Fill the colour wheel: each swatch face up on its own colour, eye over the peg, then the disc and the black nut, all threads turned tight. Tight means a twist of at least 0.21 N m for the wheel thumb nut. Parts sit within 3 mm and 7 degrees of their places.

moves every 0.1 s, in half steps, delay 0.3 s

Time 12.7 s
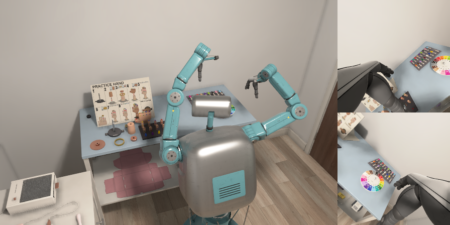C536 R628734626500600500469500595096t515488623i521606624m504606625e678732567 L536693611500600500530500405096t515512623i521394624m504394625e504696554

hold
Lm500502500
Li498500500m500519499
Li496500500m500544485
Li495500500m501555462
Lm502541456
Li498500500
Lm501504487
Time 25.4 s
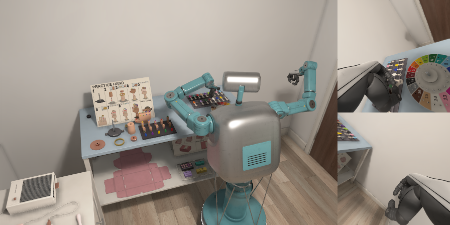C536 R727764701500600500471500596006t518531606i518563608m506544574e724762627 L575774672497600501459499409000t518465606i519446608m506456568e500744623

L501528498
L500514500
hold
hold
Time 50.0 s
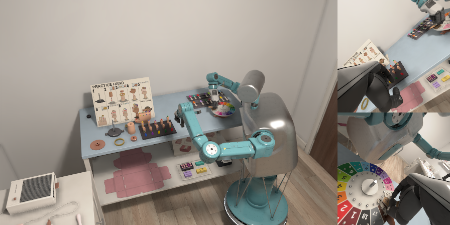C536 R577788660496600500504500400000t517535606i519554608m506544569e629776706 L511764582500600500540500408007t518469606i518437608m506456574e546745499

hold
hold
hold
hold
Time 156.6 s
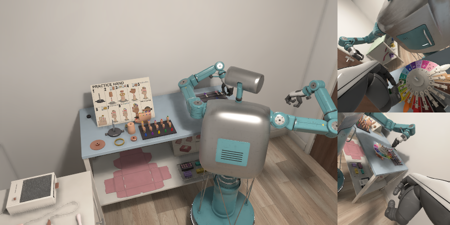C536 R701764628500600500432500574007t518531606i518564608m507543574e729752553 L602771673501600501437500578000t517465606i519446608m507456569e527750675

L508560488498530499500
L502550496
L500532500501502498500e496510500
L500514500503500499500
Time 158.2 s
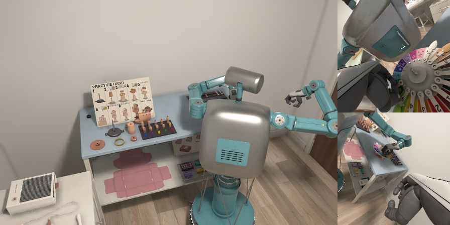C536 R701764628500600500432500574007t518531606i518564608m507543574e729752553 L610789662504600501485500599000t517465606i519446608m507456569e542759675

L501506498
L503508499
L501510498
L501510498
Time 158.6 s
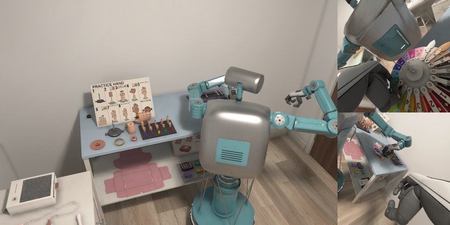C536 R701764628500600500432500574007t518531606i518564608m507543574e729752553 L610790664503600500482500598000t517465606i519446608m507456569e541759675

hold
hold
L500500500t500498500i500502499
Lt500499500i500501500
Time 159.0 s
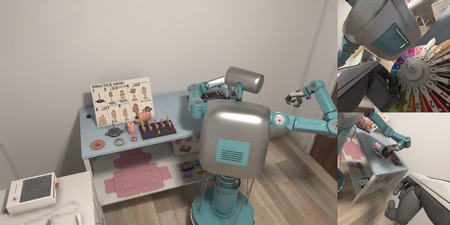C536 R701764628500600500432500574007t518531606i518564608m507543574e729752553 L610792664503600500482500598000t517465606i519446608m507456569e541760675

L500498500t500501500i500499500
Lt500502500i500498500
L500496500t500503500i500497500
L500496500t500506501i499492500m500500502
L500496500t500504500i499492499
L500494500t500501500m500500504
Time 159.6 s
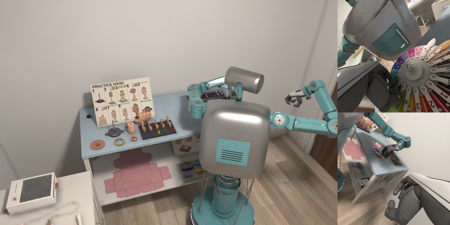C536 R701764628500600500432500574007t518531606i518564608m507543574e729752553 L610791664503600500482500598001t517466606i519445608m507456569e541760675

L500482500
L499466502500498500500m499500503
L493444505499484502500
L481428515499466502500
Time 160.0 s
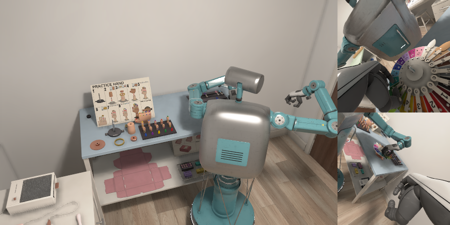C536 R701764628500600500432500574007t518531606i518564608m507543574e729752553 L610790664503600500482500598008t517470607i518437607m507456572e541760675

L456432534499446502500e428464499
L430446554499432502500e399470491
L411458569498432504500e390478482
L404464574499440502500e400482476
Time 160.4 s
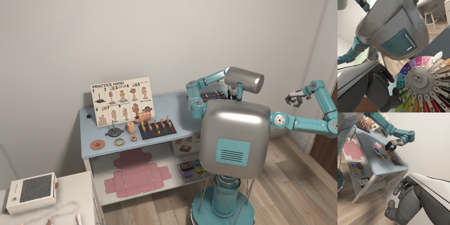C536 R701764628500600500432500574007t518531606i518564608m507543574e729752553 L607778666502600501466500594008t517469607i518436607m506456574e539755676

L402466578499448502500e413482473
L404470574499454502500
L423478559499466502500
L448484541499478502500
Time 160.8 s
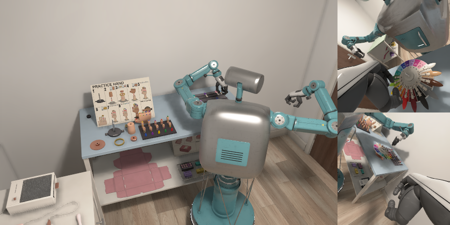C536 R701764628500600500432500574007t518531606i518564608m507543574e729752553 L588769681501600501427500568008t517469607i518436607m506456574e517749673

L474492520
L492498507
L499500502500500500500
hold
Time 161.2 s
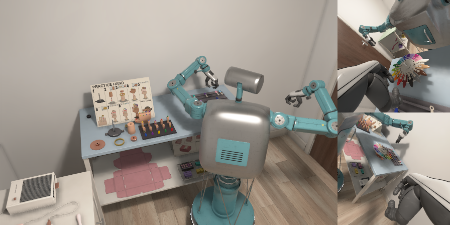C536 R701764628500600500432500574007t518531606i518564608m507543574e729753553 L573764692500600499413500550008t517469607i518436607m506456574e506747668

L499502502500498500500
L486510513500492500500
L472520528500484500500
L452534550500472500500
L435548566502460501500
